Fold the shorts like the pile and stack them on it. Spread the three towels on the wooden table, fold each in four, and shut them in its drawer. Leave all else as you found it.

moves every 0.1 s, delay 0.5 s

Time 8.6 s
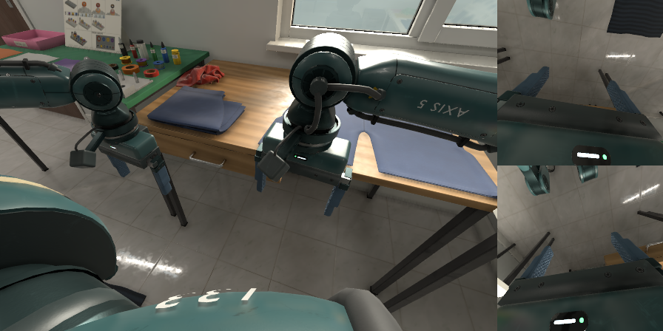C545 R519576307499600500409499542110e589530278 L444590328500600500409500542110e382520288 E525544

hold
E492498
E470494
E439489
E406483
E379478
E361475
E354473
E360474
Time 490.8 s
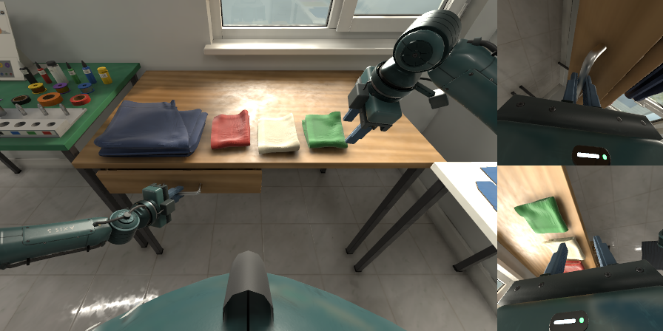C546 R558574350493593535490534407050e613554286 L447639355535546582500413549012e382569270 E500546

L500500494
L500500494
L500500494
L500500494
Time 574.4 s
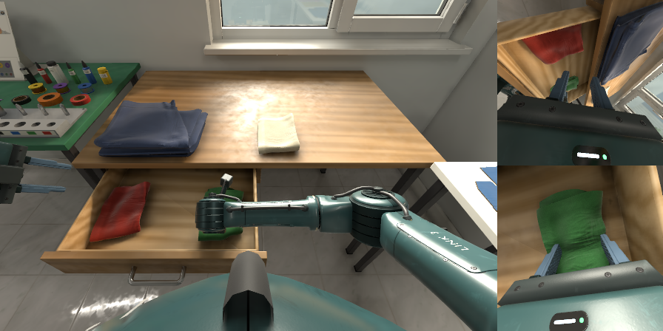C546 R482641336500585552600501498074e556582299 L396595331542576550518439577041e366537230 E500546

hold
R500495501
R500487501
R500479501
R500473500500500499497
R501471501
R502472502
R505472503
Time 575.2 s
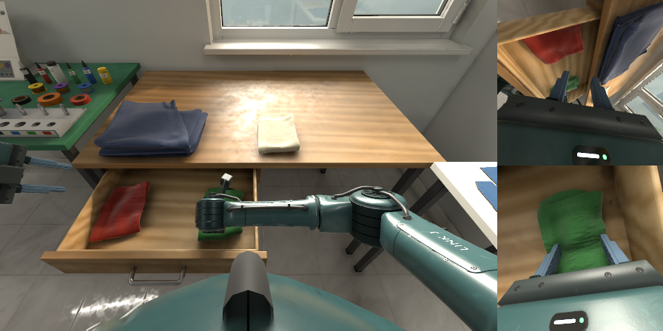C546 R482640336500585552600501499074e556582299 L396595330542576550518439577041e366537230 E500546

R506473503
R507473504500499500500
R509474505499499499503
R508479504
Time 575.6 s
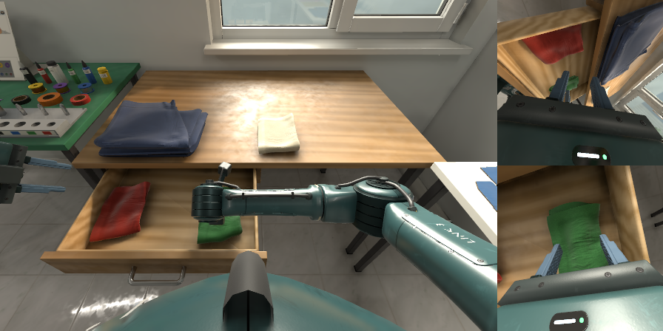C546 R482629336501585552600500499071e557578301 L396595330542576550518439577041e366537230 E500546

R505486502500500500497
R503493501
hold
hold
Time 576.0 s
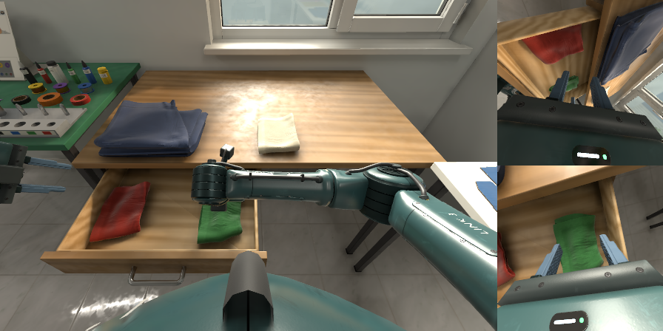C546 R485617338500585552600500500071e560573304 L396595330542576550518439577041e366537230 E500546

hold
hold
hold
B500502500
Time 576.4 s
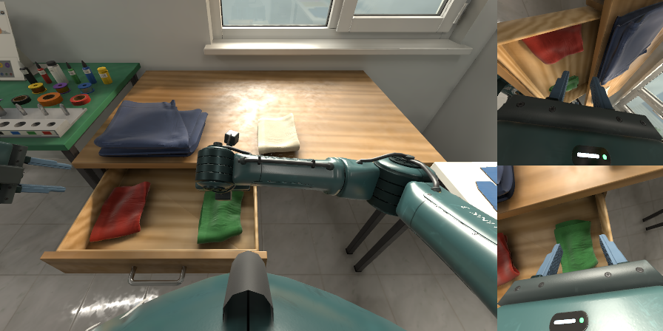C546 R487610339500586552600500500070e562570305 L396595330542576550518439577041e366537230 E500546

B500508500
B499517499
B499524499
B499528499
B499528498
B498524498
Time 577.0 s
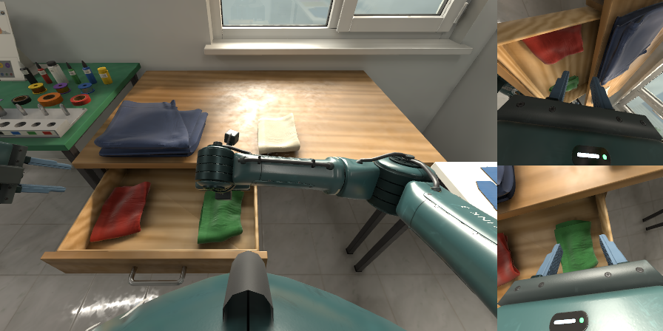C546 R487610339500586552600500500070e562569305 L396594330542576550518439577041e366537230 E500546

B499518499
B499510500
hold
hold
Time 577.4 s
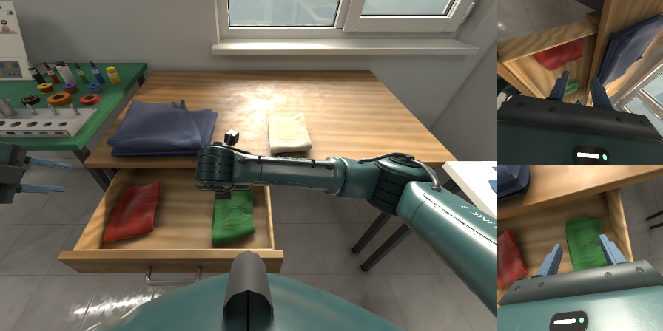C546 R487610339500586552600500500070e563570306 L396595330542576550518439577041e367537230 E500546

hold
hold
hold
hold
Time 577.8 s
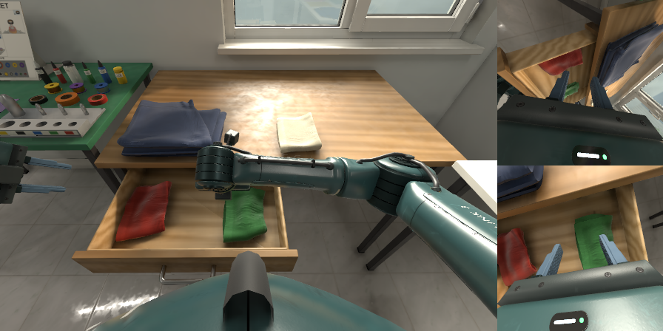C546 R487610339501586552600499500070e562569305 L396595330542576550518439577041e366537230 E500546

R508493506
R518486513500500500503
R525481519
R529479523500500500494
R531479525
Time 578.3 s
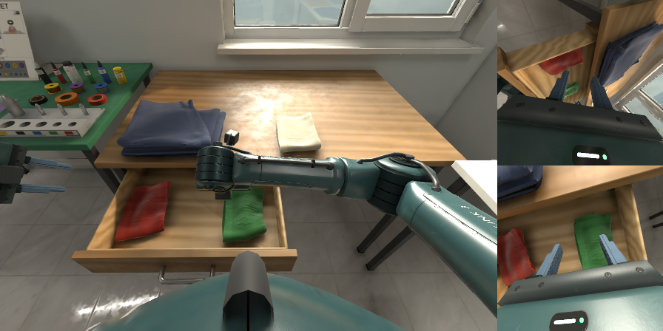C546 R487610339500586552600500500070e562570305 L396595330542576550518439577041e366537230 E500546

R531482526500500500497
R531487527
R530491528
R530495529
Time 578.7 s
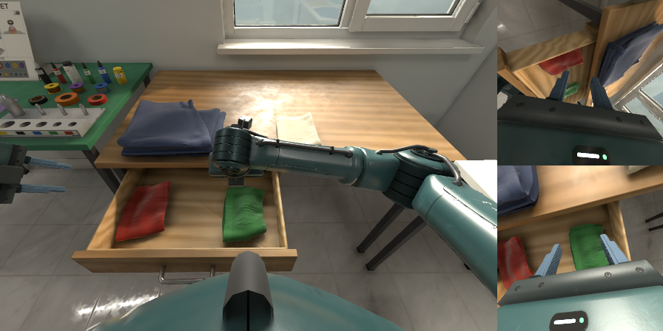C546 R496604345500586552600500500073e568566306 L396595330542576550518439577041e366537230 E500546

R529499530
R529501531
R528501532500500500503
R528502533
